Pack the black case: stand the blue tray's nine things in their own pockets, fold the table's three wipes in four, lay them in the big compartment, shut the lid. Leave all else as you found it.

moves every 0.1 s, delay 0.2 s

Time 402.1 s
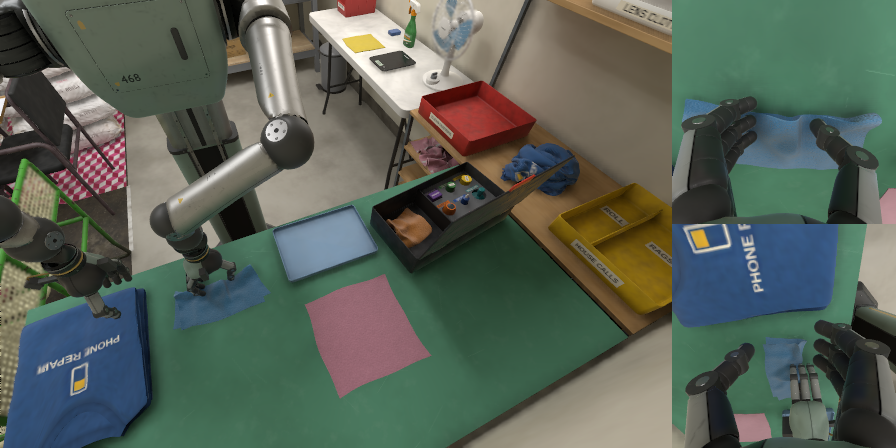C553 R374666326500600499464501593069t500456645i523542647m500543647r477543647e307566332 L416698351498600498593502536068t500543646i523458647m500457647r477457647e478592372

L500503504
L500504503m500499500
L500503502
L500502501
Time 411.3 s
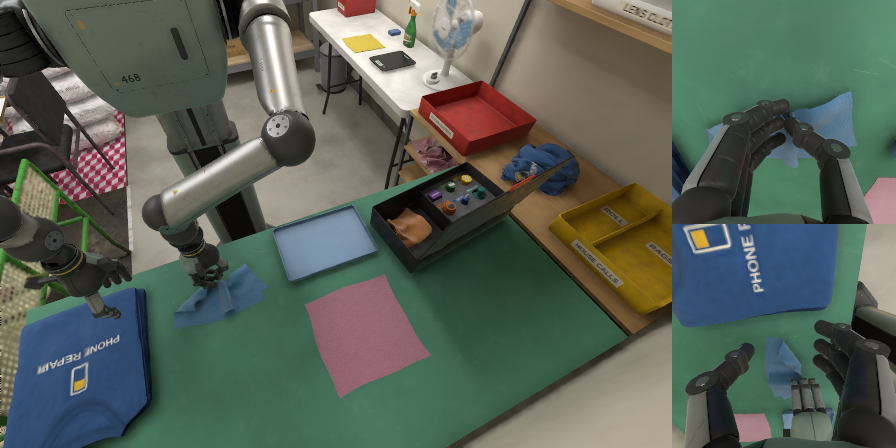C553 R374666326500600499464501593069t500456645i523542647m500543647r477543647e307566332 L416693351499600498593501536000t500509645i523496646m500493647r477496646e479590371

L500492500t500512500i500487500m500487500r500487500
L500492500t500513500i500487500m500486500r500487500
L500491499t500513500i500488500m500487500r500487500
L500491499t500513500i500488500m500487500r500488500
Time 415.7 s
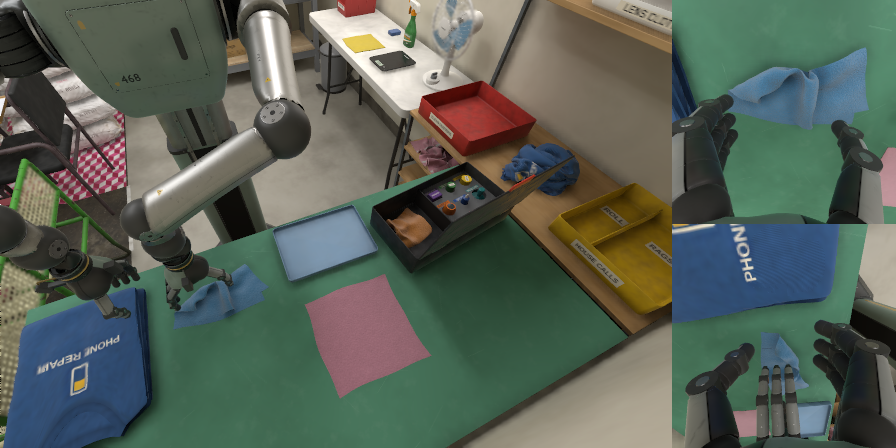C553 R377671328505600508463495593069t500456645i523542647m500543647r477543647e308569331 L417682337497600498593504536108t500564645i523439647m500438647r477439647e480583369

R508508505505500497500 L511500507t500494500i500511500m500511500r500511500
R508508504504500497500 L511500507500500501500t500493500i500511500m500511500r500511500
R508509504504500498500 L510502506500500502500t500492500i500512500m500511500r500511500
R508511505503500498500 L508503506t500491500i500505500m500510500r500505500
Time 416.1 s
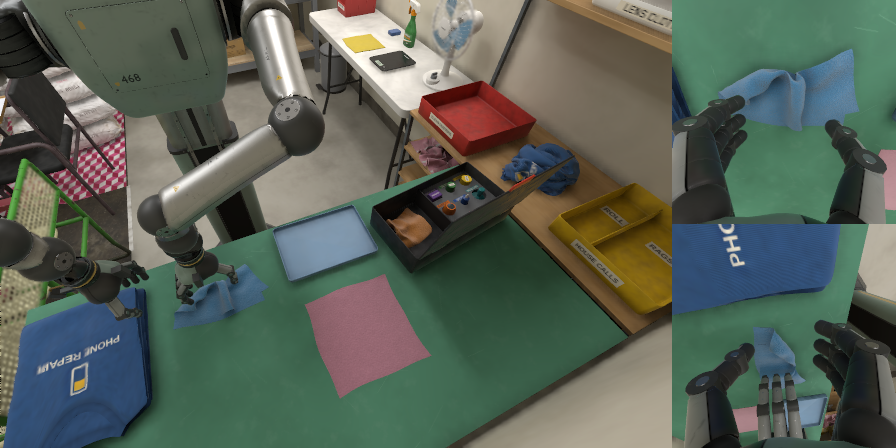C553 R381674330509598515462489592069t500456645i523542647m500543647r477543647e310572331 L421683339495600498593505536089t500557645i523451647m500451647r477451647e486583371

R508511504 L506506505t500491500i500505500m500505500r500505500
R507512504 L503508504t500490500i500503500m500504500r500504500
R507512504500500500500 L502509503t500490500
R507512504 L501510502t500499500m500503500r500502500
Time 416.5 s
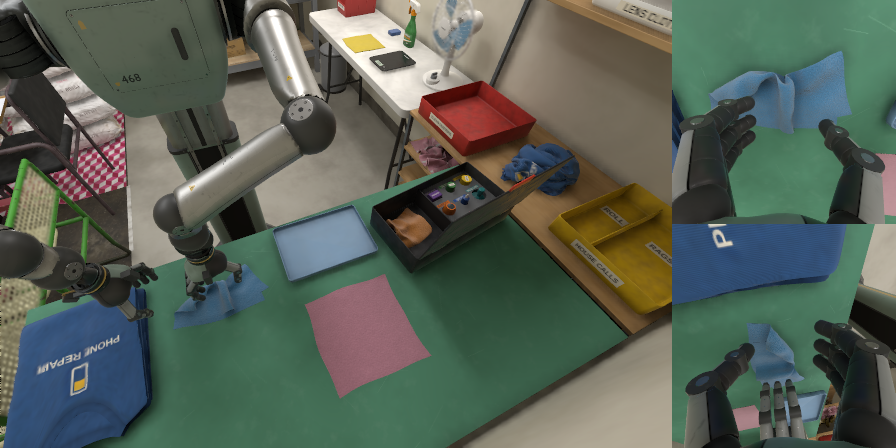C553 R384679331511598519462486592069t500456645i523542647m500543647r477543647e312574330 L424685341493600498593507536072t500550646i523459647m500460647r477458647e489584372

R507513504 L501511502m500501500
R507513503 L501511502t500500499r500501500
R506514503 L500511501499500501500t500496500
R504514502 L500510501t500496500
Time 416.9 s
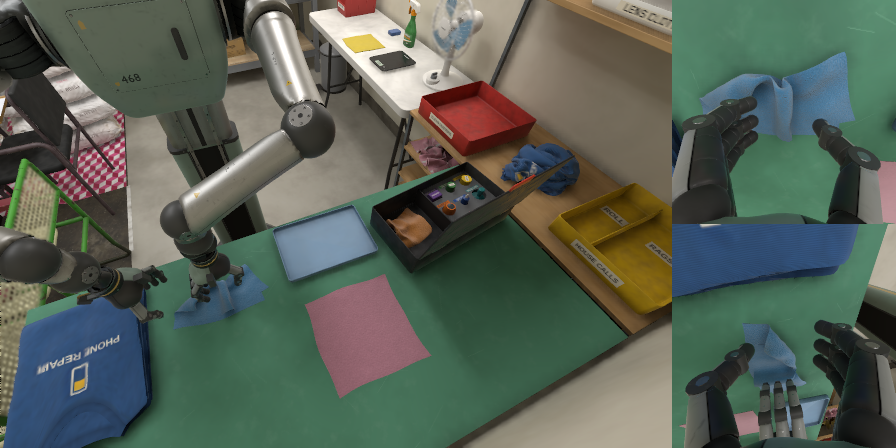C553 R387685332511598519462486591069t500456645i523542647m500543647r477543647e316578329 L424689342494600498593507536064t500544646i523461647m500462647r477461647e488587373

R504514502 L501510501t500499500i500501500m500501500r500501500
R503514503 L500511501t500495499i500504499m500503499r500504499
R502513502 L500510502t500500499i500501500m500500499r500500499
R502511502e508504498 L501508501t500498500m500499500r500499500
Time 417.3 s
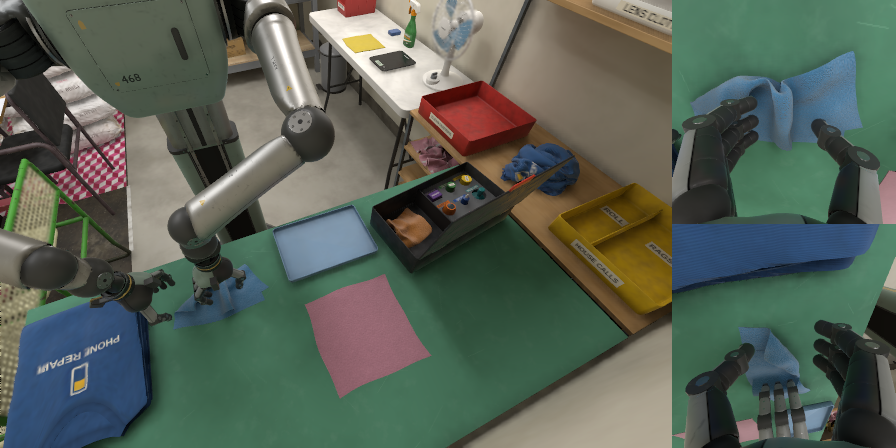C553 R389692333511598519462486591069t500456645i523542647m500543647r477543647e319582329 L424694342493600497593508536062t500542645i523462647m500462647r477462647e488590374

R502508501 L501506501i500498500
R501505501 L500504502
R501502501
hold
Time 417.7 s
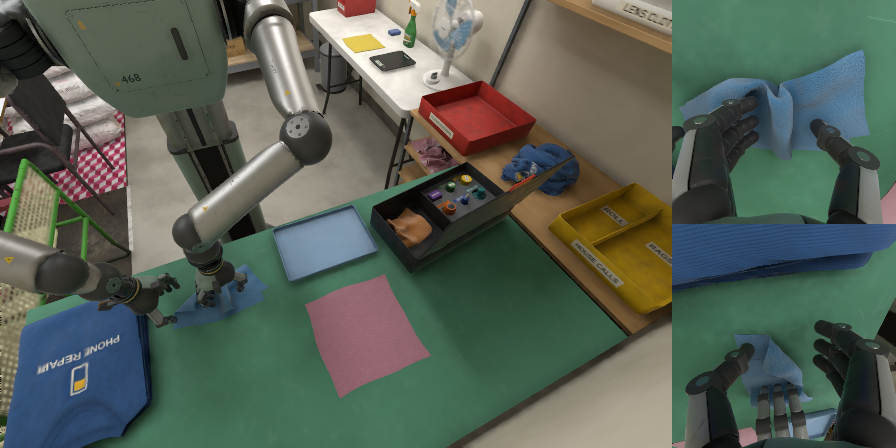C553 R389697334511598519462486591069t500456645i523542647m500543647r477543647e321585328 L424699342493600497593508536060t500540645i523462647m500462647r477462647e487593374

L501499501
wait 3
R500500501 L500500501
R499502501 L500501501
R499503501 L501502501
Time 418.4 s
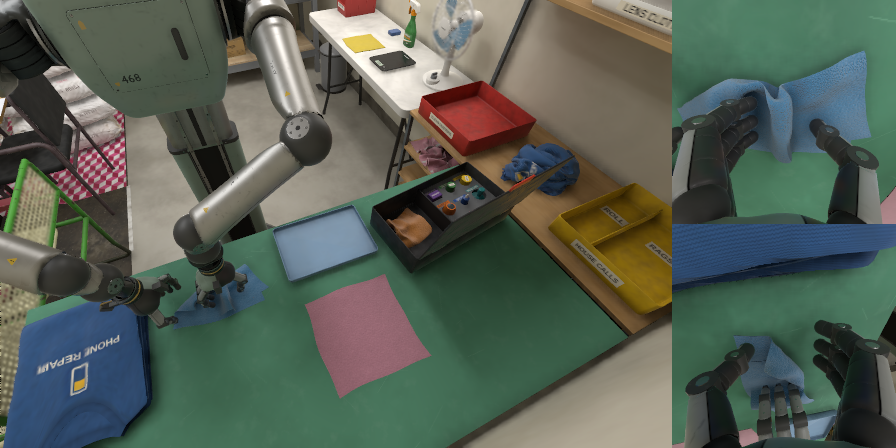C553 R389698334511598519462486592069t500456645i523542647m500543647r477543647e322585328 L424699342493600497593508536060t500539645i523462646m500462647r477462647e487593374

R500503501 L501502501
R500502501
R500501502 L500501501
hold
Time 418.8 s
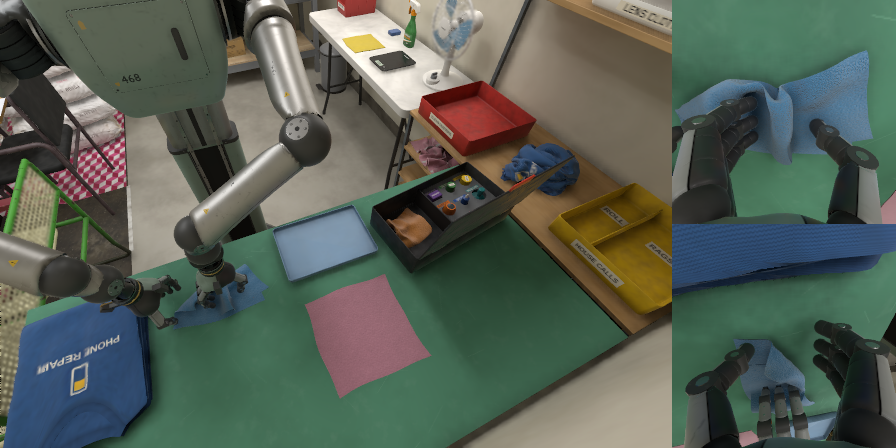C553 R389699333511598519462486592069t500456645i523542647m500543647r477543647e322585329 L424700342493600497593508536060t500539645i523462646m500462647r477462647e486593375

R501500501 L501500501
R501500501
R501500501 Lt500501500
hold
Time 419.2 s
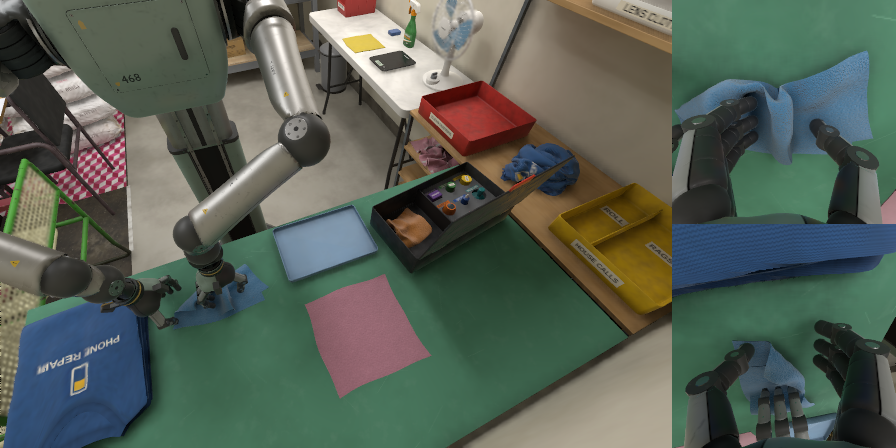C553 R389700333511598519462486592069t500456645i523542647m500543647r477543647e322586329 L424700342493600497593507536060t500539645i523462646m500462647r477462647e486593374

hold
R501500502
R503500503
R505500503t500499500 Lt500501499
R506499503
R506499503
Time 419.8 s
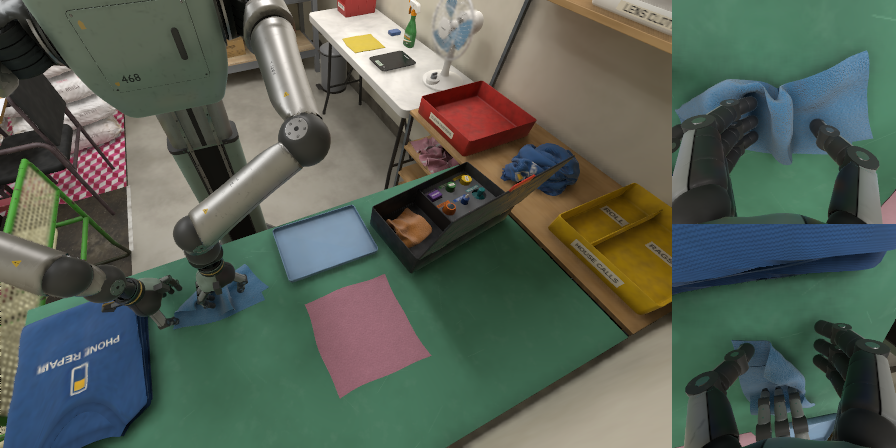C553 R390700334511598519462487592070t500456645i523542647m500543647r477543647e322586329 L424700342493600497593507536060t500540645i523462646m500462647r477462647e486593374

R505499503
R504499502 L500500501500500500500
R505499502 Lt500501501
R505499503
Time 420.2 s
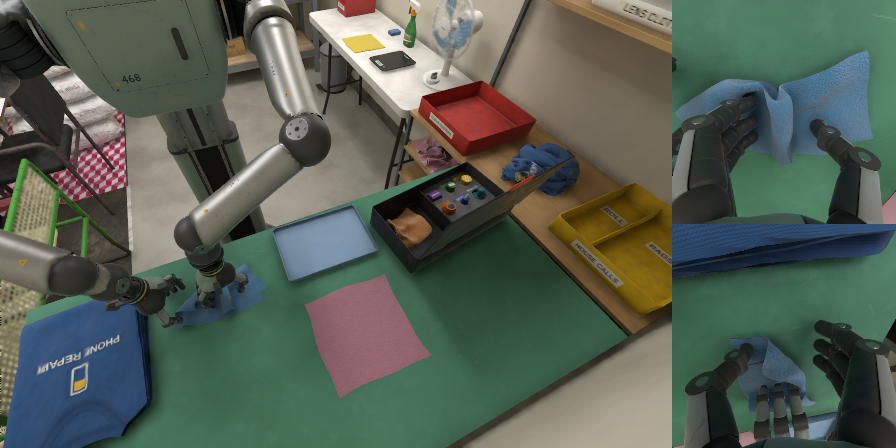C553 R392700335511598519462486592070t500455645i523542647m500543647r477543647e324586328 L424700342493600497593507536060t500540644i523462646m500462647r477462647e486593375

R505500503 Lt500500501
R505500503
R505500503
R505500503
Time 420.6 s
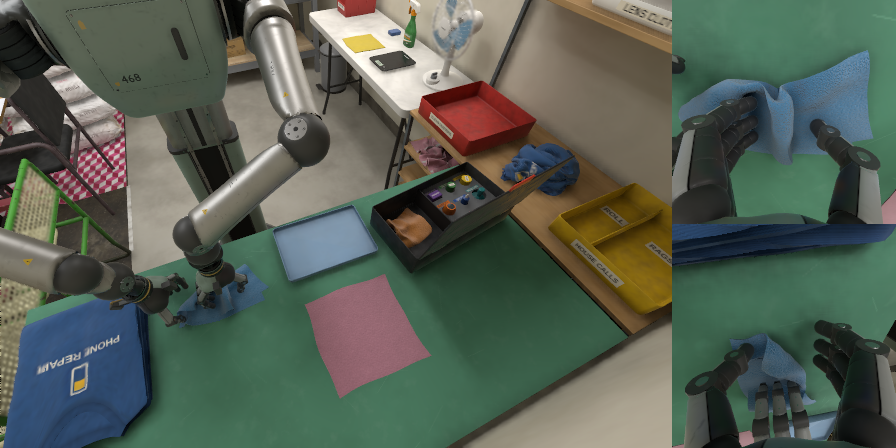C553 R393700335511598519462486592070t500455645i523542647m500543647r477543647e325587328 L424700342493600498593507536060t500540645i523462646m500462647r477462647e486593374

R505500502
R504499502
R504499502
R504500502
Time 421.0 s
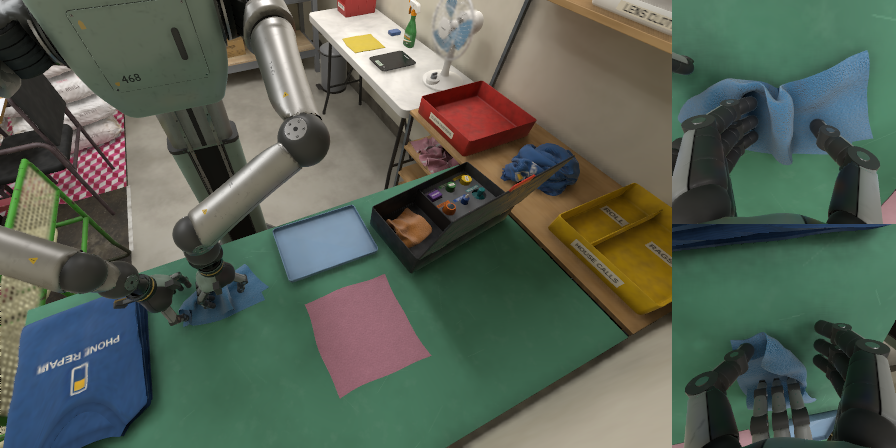C553 R396700336511598519462486592070t500455645i523542647m500543647r477543647e327588328 L424700342493600498593507536060t500540645i523462646m500462647r477462647e486593374

Lt500500501
L501500502
hold
hold
L500497501
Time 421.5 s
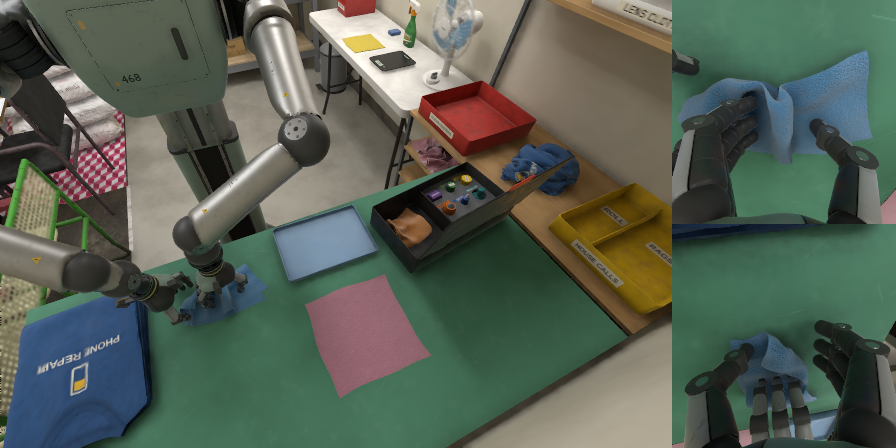C553 R396700336511598519462486592070t500455645i523542647m500543647r477543647e328588328 L424700342494600498593507536059t500539645i523462646m500462647r477462647e486593374

L500493501t500501500
L501491501
L501491501
R502499502 L500492502
R503499502 L500492502
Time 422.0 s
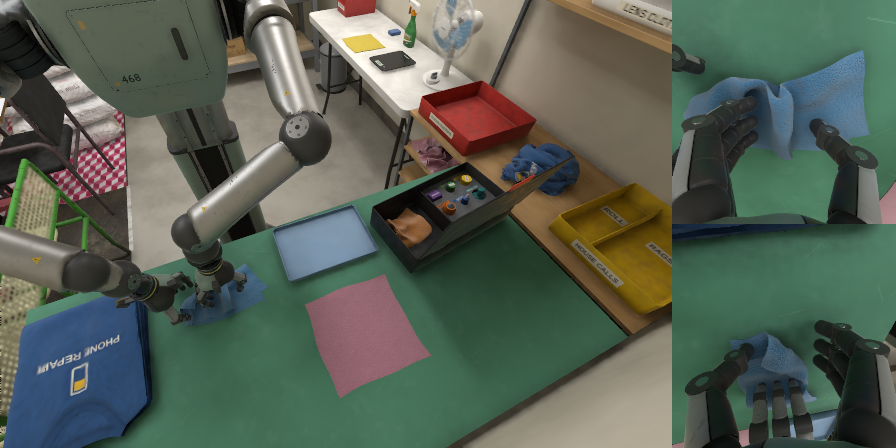C553 R396700336511598519462486592070t500455645i523542647m500543647r477543647e327588328 L424698342493600497593507536060t500540646i523462646m500462647r477462647e487592374

R503500502 L501491501
R503500502 L501491501
R504499503 L500491501
L500492501
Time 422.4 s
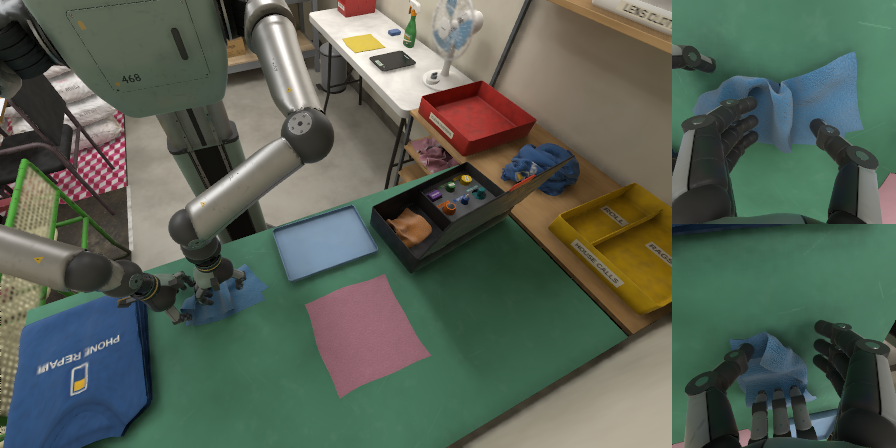C553 R397700337511598519462486592070t500455645i523542647m500543647r477543647e328588328 L424694342493600497593507536060t500540646i523462646m500462647r477462647e488591374

R503500502 L500495501
R503500502
hold
hold
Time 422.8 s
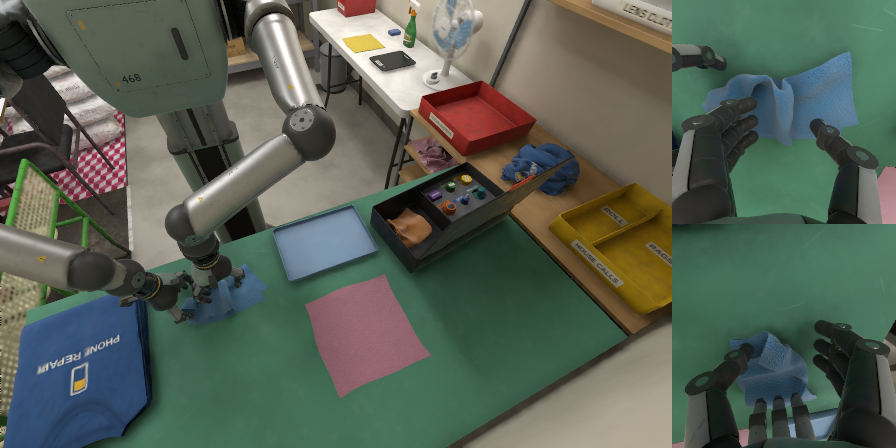C553 R398700337511598519462486592070t500455645i523542647m500543647r477543647e329588327 L424691342493600497593507536060t500540646i523462646m500462647r477462647e488589374

hold
R499499500 L502497502
R497499500 L503494503500500499500
R495500499 L504493503
R495500499 L503493503500500499500
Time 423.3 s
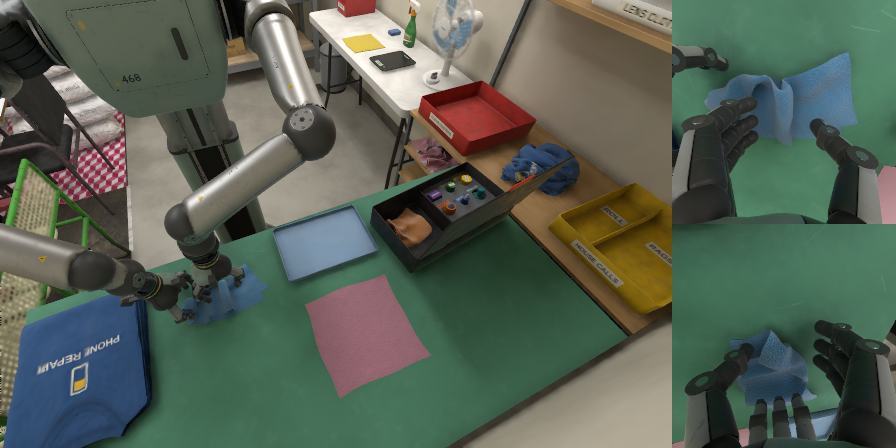C553 R398700337511598519462486592070t500455645i523542647m500543647r477543647e329588327 L425691342493600498593507536060t500540646i523462646m500462647r477462647e488589374

R494500499 L503493503
R494499499 L503493503501500499500
R495499499 L503493503
R495500499 L503493503500500499500
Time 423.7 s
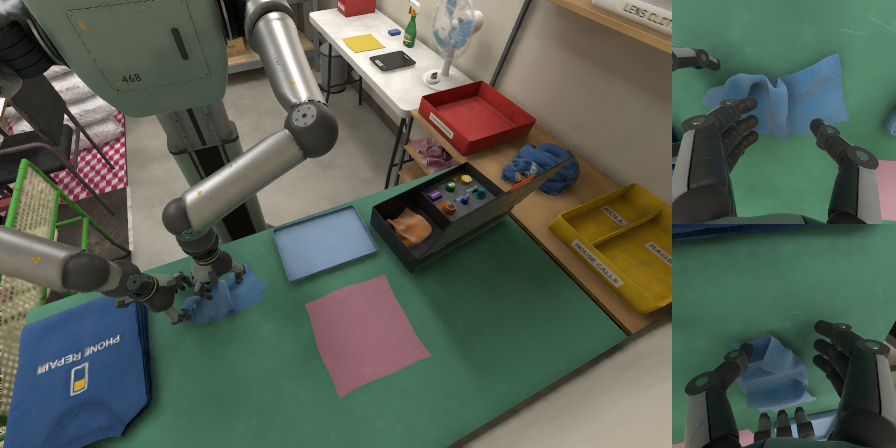C553 R396700336511598519462486592070t500455645i523542647m500543647r477543647e327588328 L426688343495600498593506536060t500540646i523462646m500462647r477462647e489587374

R495500499 L504493504
R495499500 L503493504500500499500
R495499500 L503493503
R495500499 L503493503501500499500
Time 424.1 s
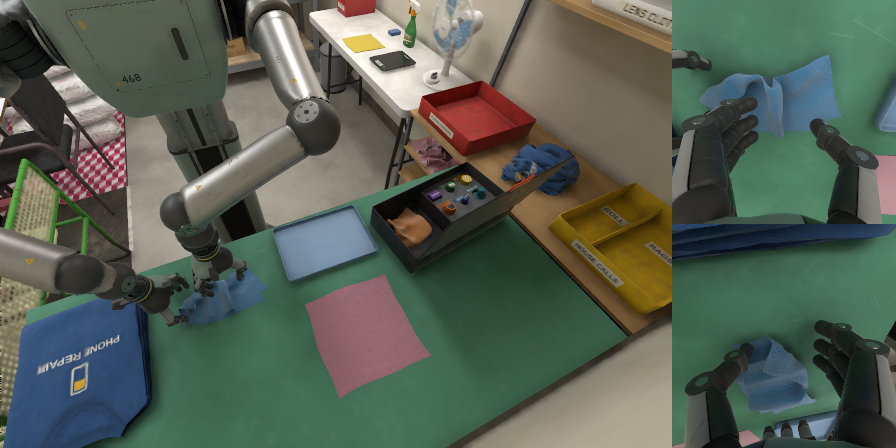C553 R394700335511598519462486592070t500455645i523542647m500543647r477543647e325587328 L427685344496600498593504536060t500540646i523462646m500462647r477462647e490586374

R495500499 L503493503
R495499499 L503493503500500499500
R495499500 L503493503500500499500e499489497
R495500500 L503493503e498487496
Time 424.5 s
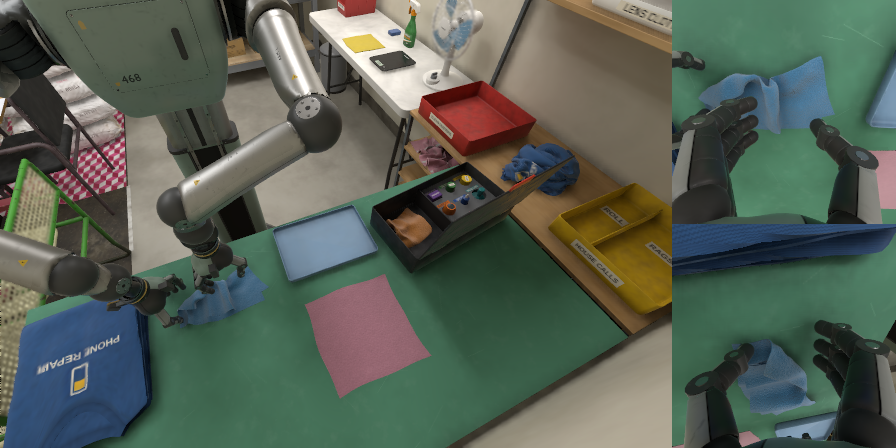C553 R391700334511598519462486592070t500455645i523542647m500543647r477543647e323587329 L428682345498600499593502536060t500540646i523462646m500462647r477462647e491583373

R495500499 L503493503500500499500e499488497
R495499499 L504494504e500489498
L502496503501500499500
hold
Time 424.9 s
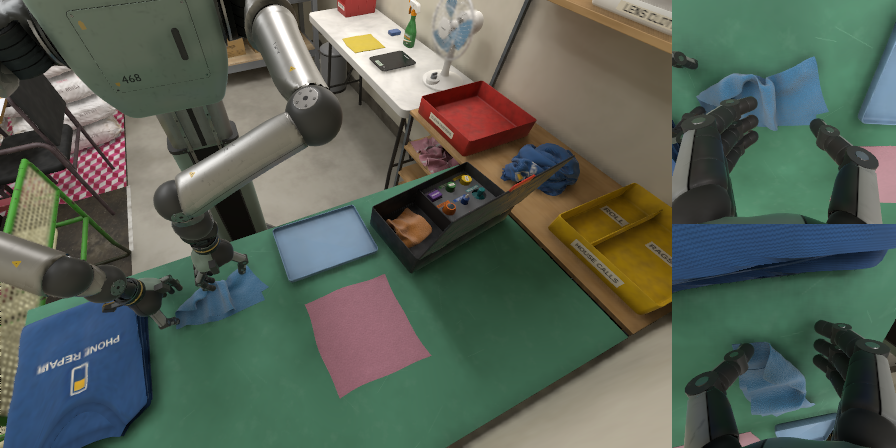C553 R389700334511598519462486591070t500455645i523542647m500543647r477543647e322587329 L429680346499600499593501536060t500540646i523462646m500462647r477462647e491579372

L501499501500500500500
hold
hold
R501496501
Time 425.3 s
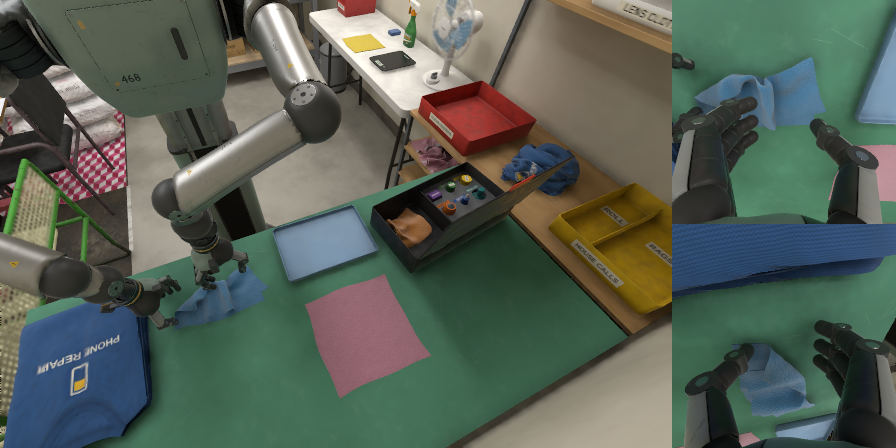C553 R389700333511598519462486592070t500455645i523542647m500543647r477543647e321586329 L430679346500600500593500536060t500540646i523462646m500462647r477462647e491577372

R501492500t500501500
R502488499
R504487500t500501500
R507489501t500499500
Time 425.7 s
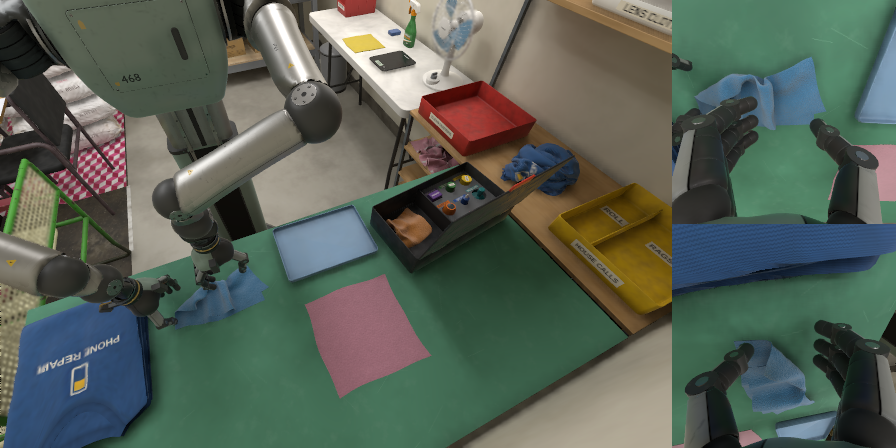C553 R389698333511598519462486592070t500455645i523542647m500543647r477543647e321585329 L430679346499600500593500536060t500540646i523462646m500462647r477462647e491577372

R510493502t500499500
R513496503t500499500
R515498504t500501500
R516499504t500501500
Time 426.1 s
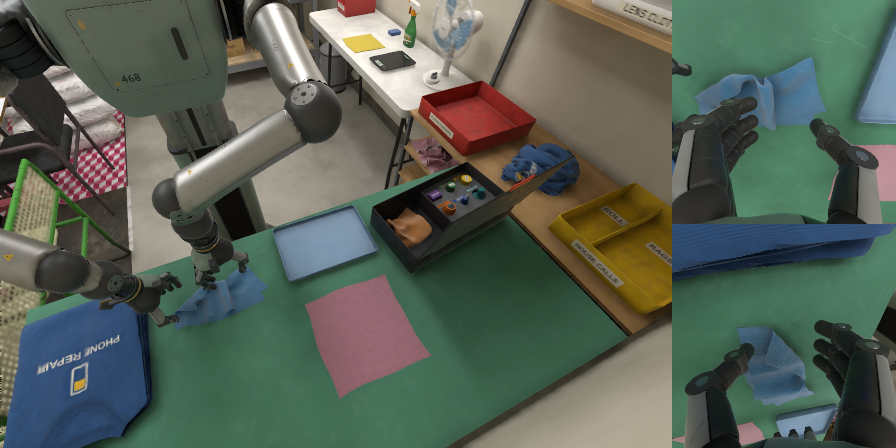C553 R392694333511598519462486592070t500455645i523542647m500543647r477543647e322584328 L430679346499600500593500536060t500540646i523462646m500462647r477462647e491577372

R515499504t500501500
R515499505t500499500
R515499505t500499500
R512502504t500499500
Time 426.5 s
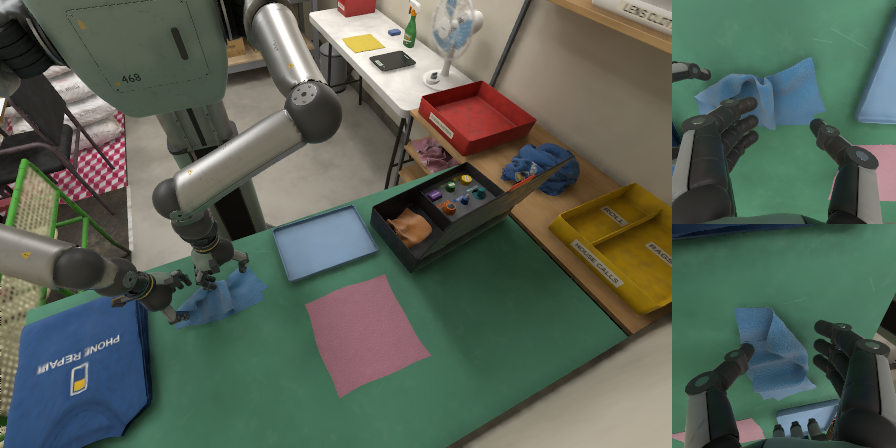C553 R400694335511598519462486592070t500456645i523542647m500543647r477543647e329585327 L430679346499600500593500536060t500540646i523462646m500462647r477462647e491577372

R509505504t500501500
R505508503t500501500
R502510502t500501500e507505500
R501508502t500499500e505503500
